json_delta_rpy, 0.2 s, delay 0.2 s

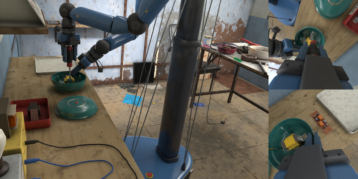R 480 -159 859, 65 -28 -70, -42 -91 -2, 10. L 516 -36 978, -1 0 -100, 96 30 -1, 40. Base. Camera 665 1119 1350, -37 -83 -41, -93 37 8

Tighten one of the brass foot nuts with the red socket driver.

{"right": {"grip": 0.00}, "left": {"position": {"x": 0.0, "y": 0.6, "z": -0.5}, "rotation": {"roll": 0.0, "pitch": -0.1, "yaw": 2.4}, "grip": 0.00}}
